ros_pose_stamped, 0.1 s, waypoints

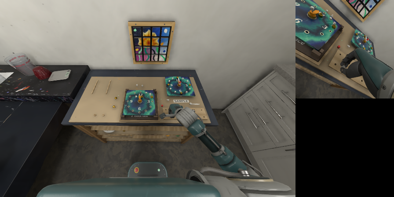R 423 -160 854, 1 1 -100, 100 0 1, 3, tips 16 37 124, 23 55 125, 6 57 125, -10 41 58, -21 40 53. Base. Head 0 54. Camera 125 -4 1455, 59 0 -81, 0 -100 0
pose: {position: {x: 0.4227, y: -0.1599, z: 0.8539}, orientation: {x: 0.708, y: 0.706, z: 0.004, w: 0.001}}
gripper: {position: 0.0035}
thumb: {thumb_x: 0.0156, thumb_y: 0.0374, thumb_z: 0.1241}
index: {index_x: 0.0234, index_y: 0.0546, index_z: 0.1254}
middle: {middle_x: 0.0059, middle_y: 0.0572, middle_z: 0.1252}
ring: {ring_x: -0.0096, ring_y: 0.0406, ring_z: 0.0582}
little: {little_x: -0.0211, little_y: 0.0395, little_z: 0.0528}
base: {forward: 0.0000, left: 0.0000, turn_left: 0.000}
head: {pan: -0.001, tilt: 0.941}

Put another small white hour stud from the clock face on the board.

pose: {position: {x: 0.4238, y: -0.1647, z: 0.8584}, orientation: {x: 0.708, y: 0.706, z: -0.002, w: 0.001}}
gripper: {position: 0.0000}
thumb: {thumb_x: 0.0165, thumb_y: 0.0499, thumb_z: 0.1201}
index: {index_x: 0.0224, index_y: 0.0475, index_z: 0.1233}
middle: {middle_x: 0.0060, middle_y: 0.0491, middle_z: 0.1222}
ring: {ring_x: -0.0097, ring_y: 0.0409, ring_z: 0.0577}
little: {little_x: -0.0207, little_y: 0.0402, little_z: 0.0522}
base: {forward: 0.0008, left: 0.0005, turn_left: 0.001}
